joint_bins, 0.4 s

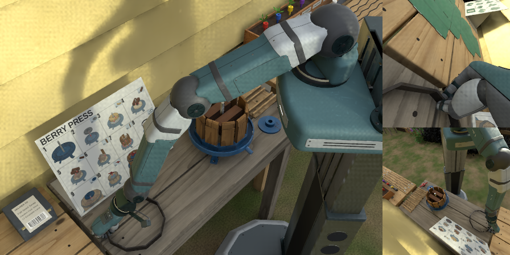R joints -16 106 53 -17 -18, 629 171 7, 10 -17 -98, 86 51 0, 0, tips 14 41 124, 17 53 125, 4 54 125. Torso joints 986. Base. Camera 323 768 1153, 4 -68 -73, -100 -5 -1

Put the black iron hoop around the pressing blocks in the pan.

128 125 127 139 123 0 128 129 127 127 127 127 128 128 128 128 128 128 128
